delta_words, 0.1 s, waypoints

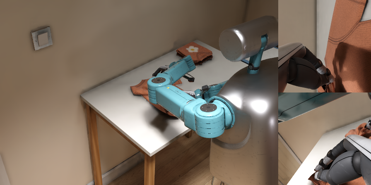R 126 1031 1249, -72 34 -61, -65 0 76, 0, tips 15 38 125, 21 50 125, 5 49 126. L 77 1060 1467, -61 77 -18, 29 0 -96, 0, tips 12 -47 123, 21 -43 123, 5 -53 127. Base. Camera 1097, 0 60 80, 100 0 0

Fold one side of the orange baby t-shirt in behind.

R right 4 up 7 away 3 tipaway 1 tipright 1t506542477i497475486m500484490 L right 0 tipaway 0t509465479i497519489m500516491 B500500500
